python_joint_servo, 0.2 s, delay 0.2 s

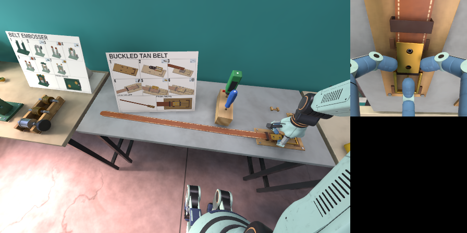R joints 27 21 113 -8 32 8, 379 -247 17, 1 -18 -98, 89 -44 9, 30, tips 0 -26 133, 22 13 133, -15 9 129. Torso joints 171. Base. Head 9 57. Camera 48 220 607, 53 8 -84, 15 -99 0
arm.servo_j([0.468, 0.364, 1.966, -0.142, 0.553, 0.131])
arm.gripper.move(0.030)
arm.move_thumb(0.000, -0.026, 0.133)
arm.move_index(0.022, 0.013, 0.133)
arm.move_middle(-0.015, 0.009, 0.129)
torso.move(0.171)
base.move(0.000, 0.000, 0.000)
head.move(0.148, 1.000)

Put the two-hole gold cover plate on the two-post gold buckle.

arm.servo_j([0.470, 0.369, 1.965, -0.142, 0.550, 0.129])
arm.gripper.move(0.015)
arm.move_thumb(0.000, -0.020, 0.130)
arm.move_index(0.017, 0.005, 0.129)
